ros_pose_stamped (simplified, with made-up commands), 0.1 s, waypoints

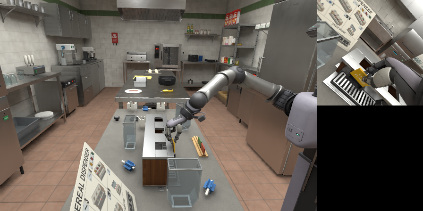R 645 -9 172, 3 13 -99, 100 -1 3, 0, tips 13 32 104, 20 44 106, 6 45 106, -9 36 47. Base. Camera 740 656 563, -4 -94 -33, -100 4 2
pose: {position: {x: 0.6450, y: -0.0086, z: 0.1719}, orientation: {x: -0.707, y: -0.704, z: -0.057, w: 0.036}}
gripper: {position: 0.0004}
thumb: {thumb_x: 0.0132, thumb_y: 0.0317, thumb_z: 0.1045}
index: {index_x: 0.0204, index_y: 0.0445, index_z: 0.1056}
middle: {middle_x: 0.0058, middle_y: 0.0450, middle_z: 0.1057}
ring: {ring_x: -0.0086, ring_y: 0.0358, ring_z: 0.0473}
base: {forward: 0.0000, left: 0.0000, turn_left: 0.000}

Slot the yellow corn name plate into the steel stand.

pose: {position: {x: 0.6441, y: -0.0090, z: 0.1674}, orientation: {x: -0.708, y: -0.706, z: -0.034, w: 0.012}}
gripper: {position: 0.0000}
thumb: {thumb_x: 0.0138, thumb_y: 0.0439, thumb_z: 0.1000}
index: {index_x: 0.0181, index_y: 0.0378, index_z: 0.1033}
middle: {middle_x: 0.0050, middle_y: 0.0397, middle_z: 0.1030}
ring: {ring_x: -0.0086, ring_y: 0.0358, ring_z: 0.0472}
base: {forward: -0.0005, left: 0.0008, turn_left: -0.001}
